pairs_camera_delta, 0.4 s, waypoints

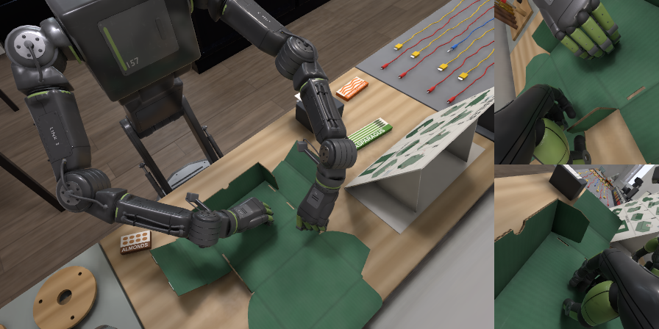R 21 156 860, 23 47 85, 74 -65 16, 19, tips 17 30 124, 21 64 126, 4 64 125, -12 65 122, -28 67 109. L 186 147 810, 36 54 76, 71 -68 15, 15, tips 17 -26 107, 17 -69 108, 6 -43 74, -10 -40 66, -21 -39 60. Base. Camera 807, -10 -58 -81

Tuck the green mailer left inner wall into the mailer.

R: position x=-1 y=+8 z=+16 rotation rx=+0.4 ry=+0.2 rz=+0.0 grip=+8 thumb thumb_x=-6 thumb_y=-8 thumb_z=+2 index index_x=+0 index_y=+0 index_z=+0 middle middle_x=+0 middle_y=+0 middle_z=+0 ring ring_x=+0 ring_y=+0 ring_z=+0 little little_x=+0 little_y=+0 little_z=+0 | L: position x=+0 y=+1 z=+2 grip=-7 thumb thumb_x=+0 thumb_y=-5 thumb_z=+0 index index_x=+0 index_y=+5 index_z=+0 middle middle_x=+0 middle_y=+0 middle_z=+0 ring ring_x=+0 ring_y=+0 ring_z=+0 little little_x=+0 little_y=+0 little_z=+0 | base forward=-1 left=+0 turn_left=+0.0
